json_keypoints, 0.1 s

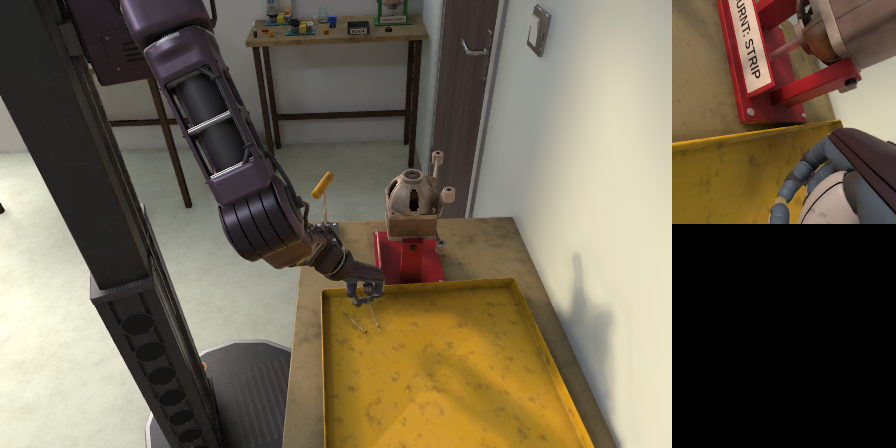R 322 -232 41, 6 -33 -94, 99 17 0, 0, tips 15 30 90, 16 46 91, 6 38 53, -8 36 48, -19 35 43. Base. Camera 53 -822 767, 26 74 -62, 93 -36 -4
{"arm": {"points": [315.5, -192.2, 154.3, 312.4, -234.1, 41.5, 332.1, -230.6, 41.4], "thumb": [15.3, 30.2, 89.6], "index": [15.6, 46.0, 91.4], "middle": [5.6, 37.5, 52.7], "ring": [-8.3, 36.2, 47.5], "little": [-18.6, 35.0, 42.9]}, "base": [0.0, 0.0, 0.000]}

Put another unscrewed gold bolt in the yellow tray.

{"arm": {"points": [313.6, -181.5, 135.6, 310.2, -223.3, 22.7, 330.5, -219.8, 22.7], "thumb": [15.8, 34.2, 88.1], "index": [16.1, 41.6, 88.8], "middle": [5.5, 37.5, 52.6], "ring": [-8.3, 36.2, 46.6], "little": [-18.5, 35.0, 42.4]}, "base": [0.0, 0.2, 0.000]}
